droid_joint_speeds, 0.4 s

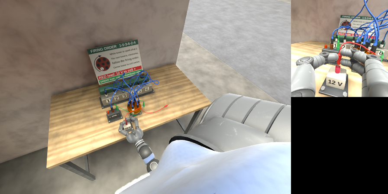R joints -27 20 -27 114 39 6 96, 563 -229 99, 100 -10 2, -10 -99 5, 4, tips 0 -15 158, 15 11 160, -15 14 160. Torso joints 938. Base. Head -38 50. Camera 111 -54 900, 51 -40 -77, -62 -78 0

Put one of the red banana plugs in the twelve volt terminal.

[0.00, 0.00, 0.00, -0.01, 0.00, 0.01, 0.00, 1.00, 0.000, 0.000, 0.000, 0.000, 0.000, 0.000, 0.000, 0.000, 0.000, 0.000, 0.000, 0.000, 0.000, 0.00, 0.00]
